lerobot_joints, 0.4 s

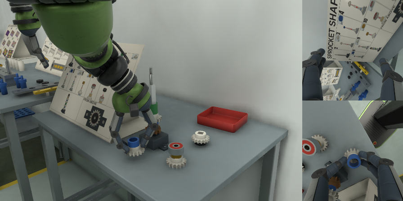R joints -38 -27 100 -42 -73 -82, 268 -165 50, 0 0 -100, -68 73 0, 27, tips 0 -21 145, 12 23 147, -12 24 147. L joints 0 -24 132 0 -104 0, 403 220 263, 69 0 -72, -72 0 -69, 126, tips 0 75 145, 12 -74 147, -12 -74 147. Torso joints 821. Base. Camera -205 -493 350, 82 48 -32, 49 -87 -4
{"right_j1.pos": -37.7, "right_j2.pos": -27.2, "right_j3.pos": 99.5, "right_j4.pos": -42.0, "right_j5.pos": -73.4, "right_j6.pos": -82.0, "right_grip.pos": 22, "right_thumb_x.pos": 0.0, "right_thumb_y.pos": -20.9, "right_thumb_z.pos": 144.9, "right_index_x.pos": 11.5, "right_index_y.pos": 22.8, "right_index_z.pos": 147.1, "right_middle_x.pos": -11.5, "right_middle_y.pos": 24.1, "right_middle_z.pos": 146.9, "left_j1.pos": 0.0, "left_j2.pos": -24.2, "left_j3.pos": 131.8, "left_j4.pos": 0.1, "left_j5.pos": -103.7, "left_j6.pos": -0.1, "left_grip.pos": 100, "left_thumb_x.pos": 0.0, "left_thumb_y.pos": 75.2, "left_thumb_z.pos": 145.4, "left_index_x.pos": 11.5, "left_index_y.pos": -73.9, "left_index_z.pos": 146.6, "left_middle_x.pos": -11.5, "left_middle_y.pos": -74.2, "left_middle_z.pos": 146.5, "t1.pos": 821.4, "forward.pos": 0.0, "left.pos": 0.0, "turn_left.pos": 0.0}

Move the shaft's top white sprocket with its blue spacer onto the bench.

{"right_j1.pos": -37.4, "right_j2.pos": -26.9, "right_j3.pos": 98.0, "right_j4.pos": -41.9, "right_j5.pos": -72.2, "right_j6.pos": -81.6, "right_grip.pos": 9, "right_thumb_x.pos": 0.0, "right_thumb_y.pos": 8.8, "right_thumb_z.pos": 130.0, "right_index_x.pos": 11.5, "right_index_y.pos": -2.5, "right_index_z.pos": 136.9, "right_middle_x.pos": -11.5, "right_middle_y.pos": -1.1, "right_middle_z.pos": 136.8, "left_j1.pos": 0.0, "left_j2.pos": -24.2, "left_j3.pos": 131.8, "left_j4.pos": 0.1, "left_j5.pos": -103.7, "left_j6.pos": -0.1, "left_grip.pos": 100, "left_thumb_x.pos": 0.0, "left_thumb_y.pos": 75.2, "left_thumb_z.pos": 145.4, "left_index_x.pos": 11.5, "left_index_y.pos": -73.9, "left_index_z.pos": 146.7, "left_middle_x.pos": -11.5, "left_middle_y.pos": -74.2, "left_middle_z.pos": 146.5, "t1.pos": 821.4, "forward.pos": 0.0, "left.pos": 0.0, "turn_left.pos": 0.0}
